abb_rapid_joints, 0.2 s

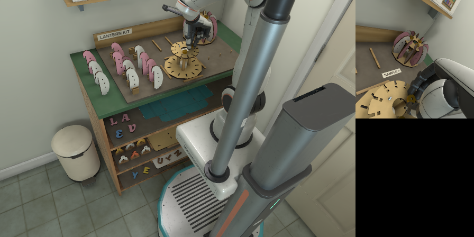R joints 2 3 122 -60 50 76, 563 -114 1009, 0 1 -100, 52 -85 -1, 16, tips 21 48 176, 34 86 178, 9 84 178, -14 57 92, -30 56 83. Torso joints 533. Base. Camera -336 526 1699, 55 -37 -75, -49 -87 7
MoveAbsJ [2.0,2.7,122.4,-59.8,49.6,75.7], vmax, fine, tool0;
g_MoveTo 15.8;
Set_thumb [21.3,48.0,176.3];
Set_index [33.6,85.7,177.9];
Set_middle [8.9,84.4,177.6];
Set_ring [-13.9,57.1,92.4];
Set_little [-30.1,55.7,82.9];
Set_torso [533.0];
Set_base [0.0,0.0,0.0];

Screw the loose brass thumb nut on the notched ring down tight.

MoveAbsJ [-1.7,10.2,113.3,-62.8,71.2,88.4], vmax, fine, tool0;
g_MoveTo 0.0;
Set_thumb [22.0,57.5,173.5];
Set_index [33.3,81.4,176.3];
Set_middle [8.4,81.2,176.5];
Set_ring [-13.9,57.1,88.4];
Set_little [-29.1,56.5,78.9];
Set_base [0.1,-0.1,0.0];
